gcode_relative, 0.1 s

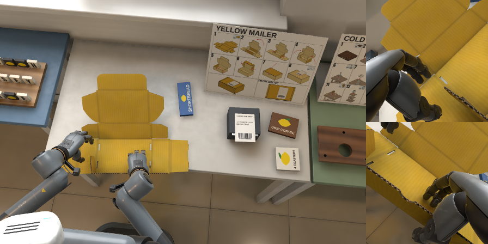R 390 -36 19, -2 10 -100, 98 20 0, 53, tips 17 11 123, 27 83 124, 6 78 123, -16 86 121. L 433 155 56, 4 -10 -99, -98 17 -6, 54, tips 17 -12 123, 27 -82 125, 6 -83 124, -16 -83 121. Base. Camera 88 -239 1298, 37 3 -93, 10 -99 1

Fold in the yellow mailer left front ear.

T1 G91 G1 X0.0 Y0.0 Z0.0 A0.0 B0.0 C0.0 S62.7
T1 M100 (thumb) -0.1 0.7 1.0
T1 M100 (middle) 0.0 1.7 -0.3
T1 M100 (ring) -0.8 -1.6 -0.7
T2 G91 G1 X9.0 Y15.6 Z-3.2 A-2.6 B1.5 C0.7 S54.6
